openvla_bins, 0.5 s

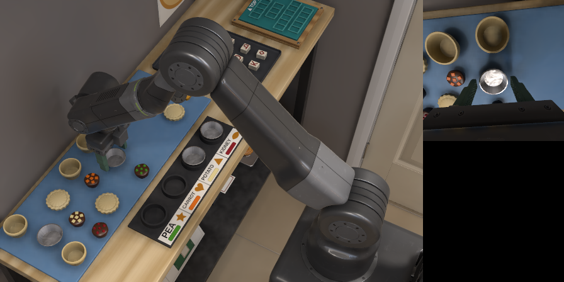R -240 34 1474, 0 61 79, 49 -69 53, 67. Base. Camera 1226, 0 -61 -79

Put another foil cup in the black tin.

128 130 131 128 128 128 124 128 128 128
